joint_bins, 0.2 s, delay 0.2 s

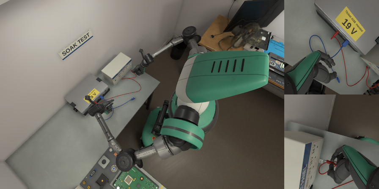R joints 83 71 -106 115 -121 42 3, 491 -223 61, 63 62 -46, -16 -48 -86, 0, tips 17 35 106, 19 55 108, 7 45 62, -10 43 56, -22 42 51. L joints 60 43 -59 86 88 -79 99, 511 105 111, -27 -85 -46, -32 -37 87, 19, tips 15 -30 124, 24 -64 125, 6 -64 126, -10 -40 66, -21 -39 59. Torso joints 285. Base. Camera 196 362 1059, 12 -39 -91, -92 -38 4

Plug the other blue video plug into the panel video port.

129 129 128 129 128 129 128 1 128 128 128 128 128 128 128 128 128 128 128 128 128 128 128 134 135 117 154 114 135 108 50 128 128 128 128 128 128 128 128 128 128 128 128 128 128 128 127 128 128 128
